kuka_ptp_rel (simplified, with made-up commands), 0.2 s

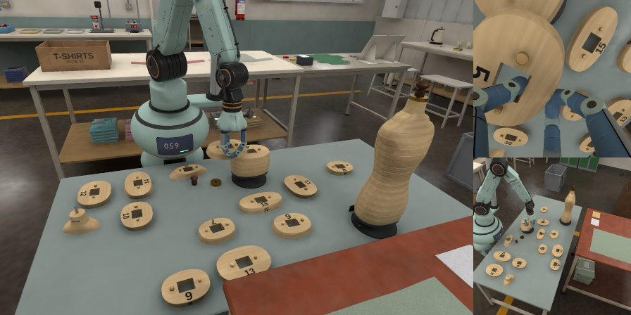R joints -24 17 130 -11 23 34, 332 152 181, 6 1 -100, 100 1 6, 19, tips 0 -40 146, 5 3 146, -5 3 146. Torso joints 275. Base. Camera 1119 -105 635, -82 29 -49, 31 95 3

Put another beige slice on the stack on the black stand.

PTP_REL {A1 0.19, A2 -0.07, A3 0.07, A4 0.21, A5 -0.06, A6 -0.37}
GRIP(26.3)
SET_base({forward -10.2, left 24.8, turn_left -0.06})
